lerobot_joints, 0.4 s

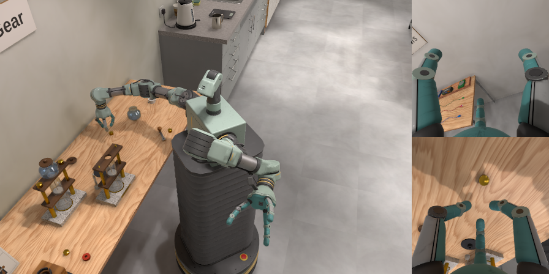R joints 49 70 -45 60 110 -107 -117, 427 -650 101, -1 1 -100, -73 69 1, 39, tips 0 -28 146, 24 14 147, -24 13 147. L joints 139 17 67 144 1 -138 15, 201 625 545, 69 72 -7, 72 -69 0, 142, tips 0 82 147, 71 -41 147, -71 -41 147. Torso joints 373. Base. Camera 619 1147 1500, -33 -68 -66, -90 44 -1
{"right_j1.pos": 48.8, "right_j2.pos": 69.7, "right_j3.pos": -45.3, "right_j4.pos": 60.0, "right_j5.pos": 110.3, "right_j6.pos": -107.0, "right_j7.pos": -117.3, "right_grip.pos": 27, "right_thumb_x.pos": 0.0, "right_thumb_y.pos": -27.6, "right_thumb_z.pos": 146.3, "right_index_x.pos": 23.7, "right_index_y.pos": 13.9, "right_index_z.pos": 146.8, "right_middle_x.pos": -23.5, "right_middle_y.pos": 13.5, "right_middle_z.pos": 146.7, "left_j1.pos": 138.8, "left_j2.pos": 17.5, "left_j3.pos": 66.7, "left_j4.pos": 143.8, "left_j5.pos": 0.9, "left_j6.pos": -137.9, "left_j7.pos": 15.4, "left_grip.pos": 100, "left_thumb_x.pos": 0.0, "left_thumb_y.pos": 82.0, "left_thumb_z.pos": 146.6, "left_index_x.pos": 71.1, "left_index_y.pos": -41.0, "left_index_z.pos": 146.5, "left_middle_x.pos": -71.1, "left_middle_y.pos": -41.1, "left_middle_z.pos": 146.5, "t1.pos": 373.1, "forward.pos": 0.0, "left.pos": 0.0, "turn_left.pos": 0.0}

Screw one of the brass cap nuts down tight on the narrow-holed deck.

{"right_j1.pos": 44.8, "right_j2.pos": 67.0, "right_j3.pos": -43.1, "right_j4.pos": 47.4, "right_j5.pos": 105.4, "right_j6.pos": -98.3, "right_j7.pos": -132.0, "right_grip.pos": 28, "right_thumb_x.pos": 0.0, "right_thumb_y.pos": -27.8, "right_thumb_z.pos": 146.4, "right_index_x.pos": 23.9, "right_index_y.pos": 14.1, "right_index_z.pos": 146.9, "right_middle_x.pos": -23.9, "right_middle_y.pos": 13.6, "right_middle_z.pos": 146.8, "left_j1.pos": 138.7, "left_j2.pos": 17.5, "left_j3.pos": 66.8, "left_j4.pos": 143.8, "left_j5.pos": 1.0, "left_j6.pos": -137.8, "left_j7.pos": 15.4, "left_grip.pos": 100, "left_thumb_x.pos": 0.0, "left_thumb_y.pos": 82.0, "left_thumb_z.pos": 146.6, "left_index_x.pos": 71.1, "left_index_y.pos": -41.0, "left_index_z.pos": 146.5, "left_middle_x.pos": -71.1, "left_middle_y.pos": -41.1, "left_middle_z.pos": 146.5, "t1.pos": 373.1, "forward.pos": 0.0, "left.pos": 0.1, "turn_left.pos": 0.0}
